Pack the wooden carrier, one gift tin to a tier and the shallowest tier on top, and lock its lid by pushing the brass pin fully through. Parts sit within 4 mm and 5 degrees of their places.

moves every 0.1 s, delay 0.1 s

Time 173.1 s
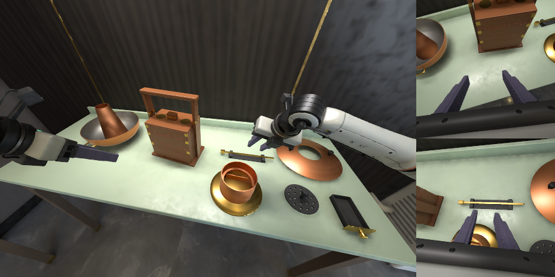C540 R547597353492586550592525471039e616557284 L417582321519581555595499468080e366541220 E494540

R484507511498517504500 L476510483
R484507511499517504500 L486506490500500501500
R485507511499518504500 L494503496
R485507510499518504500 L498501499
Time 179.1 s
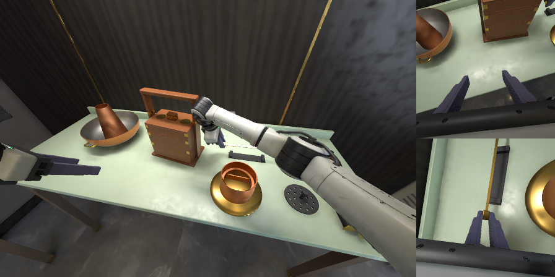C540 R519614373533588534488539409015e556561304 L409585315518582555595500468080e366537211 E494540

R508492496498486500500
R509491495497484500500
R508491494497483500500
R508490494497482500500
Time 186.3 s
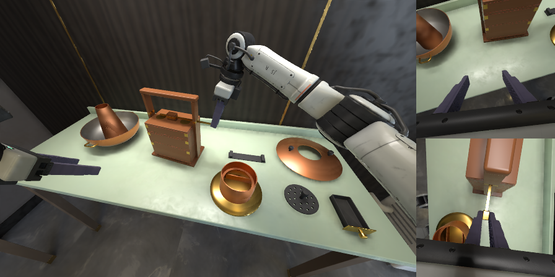C540 R503579364478597506532501595015e567537307 L409585315518582555595500468080e366537211 E494540

R478499508
R483499506
R485499505
R488500504
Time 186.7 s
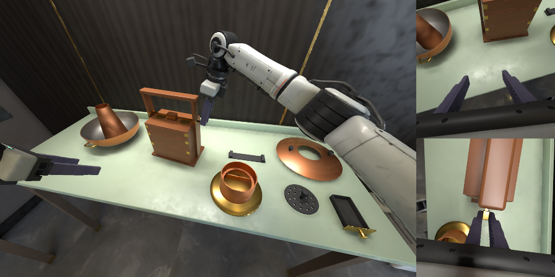C540 R495578367477597507532501595015e556534307 L409585315518582555595500468080e366537211 E494540

R493500502
R497499501
hold
hold
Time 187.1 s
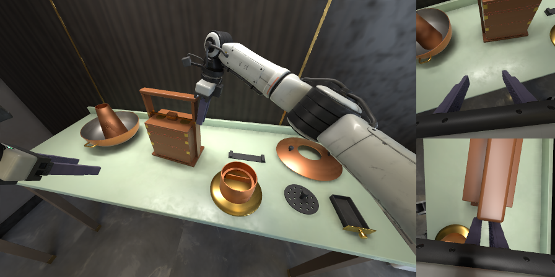C540 R493578367478597507532501595015e554534307 L409585315518582555595500468080e366537211 E494540

R500500500
R500500500499500500521
hold
hold
hold
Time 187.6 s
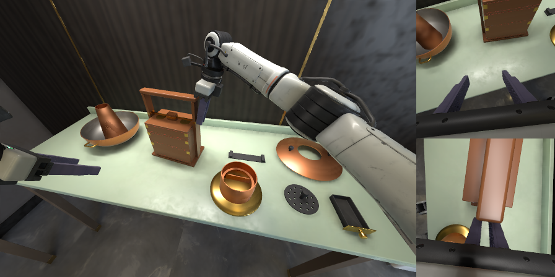C540 R493578367478597506532502595034e553533306 L409585315518582555595500468080e366537211 E494540

hold
hold
R501500499
R504497498
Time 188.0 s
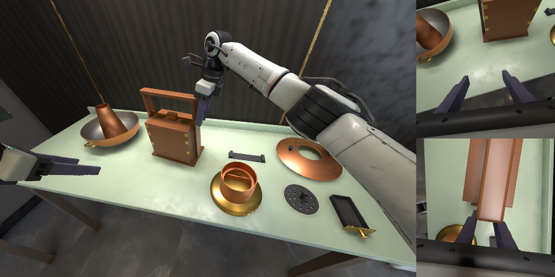C540 R493578367478597506532501595036e553533307 L409585315518582555595500468080e366537211 E494540

R508492497
R515484496
R521478492500500500540
R524477486500500500540
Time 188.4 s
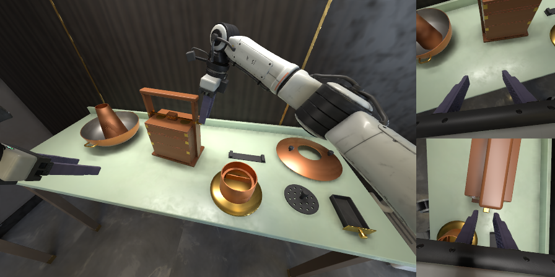C540 R499572365478597507532501595036e560532307 L409585315518582555595500468080e366537211 E494540

R523480479500500500540
R521484470500500500540
R518488462499500500540e541498493
R514493459499500500522e539492491
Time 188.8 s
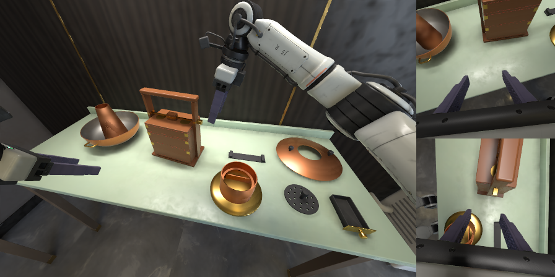C540 R509564353477597508532500595076e577531306 L409585315519582555595500468080e366537210 E494540

R510498462e530495492
R506501472e518500495
R503502483
R501501492
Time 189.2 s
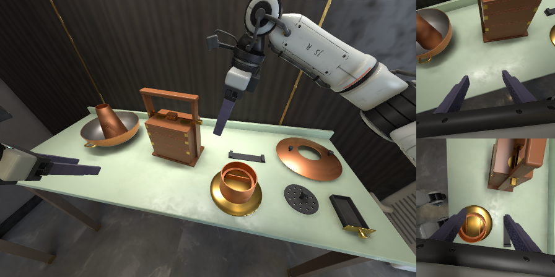C540 R512564340477597508532500595090e587531303 L409585315518582555595500468080e366537211 E494540

hold
hold
hold
hold
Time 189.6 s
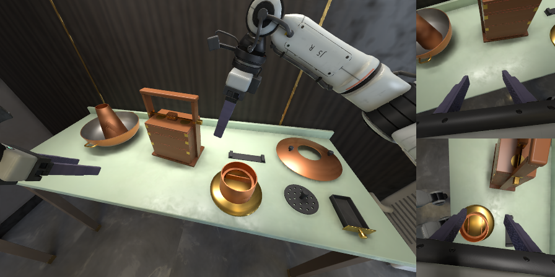C540 R512564340477597507532501595090e587531303 L409585315518582555595500468080e366537211 E494540

hold
hold
hold
hold
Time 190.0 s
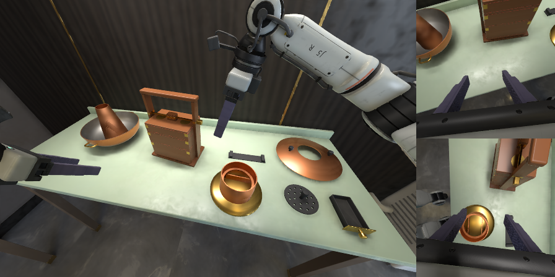C540 R512564340477597507532501595090e587531303 L409585315518582555595500468080e366537211 E494540

hold
hold
hold
hold
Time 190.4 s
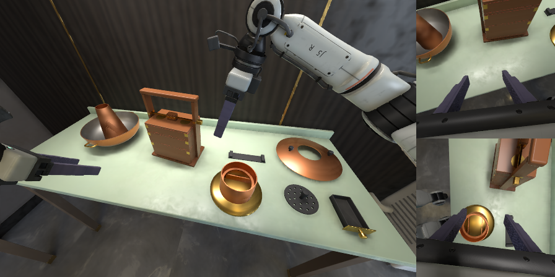C540 R512564340477597507532501595090e587531303 L409585315518582555595500468080e366537211 E494540

done
